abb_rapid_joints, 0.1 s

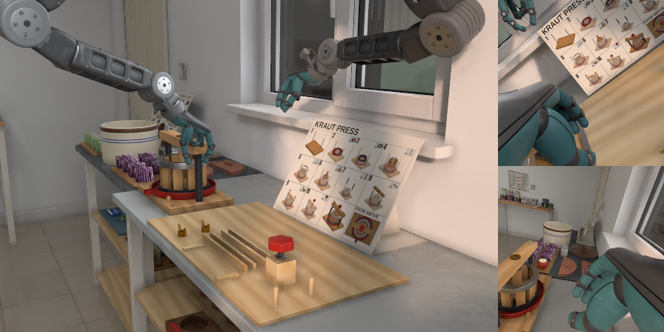R joints 0 41 -39 113 41 -32 17, 399 -67 312, -3 45 -89, 87 45 20, 20, tips 15 29 124, 23 64 125, 6 64 126, -10 40 66. L joints -33 34 -26 115 23 -34 -22, 230 148 182, 3 3 -100, -64 77 0, 33, tips 15 -23 125, 24 -71 126, 6 -71 125, -10 -40 66. Torso joints 761. Base. Camera -1045 -234 466, 96 18 -22, 18 -98 0
T_ROB_R: MoveAbsJ [-0.4,41.0,-39.3,113.4,40.6,-32.1,17.4], vmax, fine, tool0;
T_ROB_R: g_MoveTo 19.9;
T_ROB_R: Set_thumb [15.0,29.3,124.4];
T_ROB_R: Set_index [23.2,63.8,125.4];
T_ROB_R: Set_middle [6.1,64.4,125.5];
T_ROB_R: Set_ring [-9.9,40.2,65.9];
T_ROB_L: MoveAbsJ [-33.3,34.4,-26.0,114.5,22.6,-33.5,-21.5], vmax, fine, tool0;
T_ROB_L: g_MoveTo 32.8;
T_ROB_L: Set_thumb [15.0,-23.0,124.8];
T_ROB_L: Set_index [23.8,-70.9,125.5];
T_ROB_L: Set_middle [6.2,-70.7,125.1];
T_ROB_L: Set_ring [-10.0,-40.2,66.2];
Set_torso [760.9];
Set_base [0.0,0.0,0.0];

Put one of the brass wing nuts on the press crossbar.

T_ROB_R: MoveAbsJ [-0.5,41.0,-39.3,113.4,40.6,-32.0,17.4], vmax, fine, tool0;
T_ROB_R: Set_thumb [14.9,29.0,124.3];
T_ROB_R: Set_index [23.5,63.2,125.1];
T_ROB_R: Set_middle [6.1,64.6,125.6];
T_ROB_R: Set_ring [-9.9,40.2,66.0];
T_ROB_L: MoveAbsJ [-35.3,29.8,-28.7,108.3,18.1,-28.3,-22.4], vmax, fine, tool0;
T_ROB_L: g_MoveTo 33.0;
T_ROB_L: Set_thumb [15.0,-22.8,124.8];
T_ROB_L: Set_index [23.8,-71.0,125.5];
T_ROB_L: Set_middle [6.2,-70.4,125.4];
T_ROB_L: Set_ring [-10.1,-40.2,66.5];
Set_base [-0.1,-0.1,0.0];
